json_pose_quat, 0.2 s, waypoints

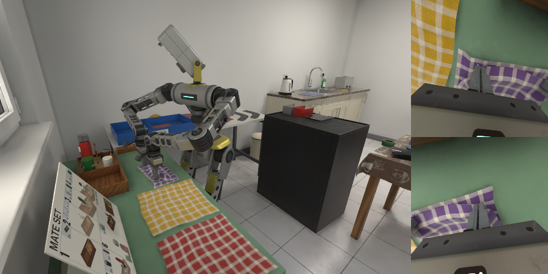R 309 -193 34, -1 0 -100, -28 -96 0, 2. L 357 -28 35, 2 -1 -100, -28 -96 0, 2. Base. Camera 902 746 592, -73 -58 -35, -62 78 -1
{"right": {"position": [0.309, -0.193, 0.034], "rotation": [0.002, 0.990, -0.142, -0.004], "gripper": 0.002}, "left": {"position": [0.357, -0.028, 0.035], "rotation": [0.004, 0.990, -0.142, 0.011], "gripper": 0.002}, "base": [0.000, 0.000, 0.000]}

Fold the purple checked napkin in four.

{"right": {"position": [0.324, -0.193, 0.029], "rotation": [0.003, 0.992, -0.122, 0.022], "gripper": 0.000}, "left": {"position": [0.366, -0.026, 0.029], "rotation": [0.005, 0.992, -0.122, 0.026], "gripper": 0.000}}
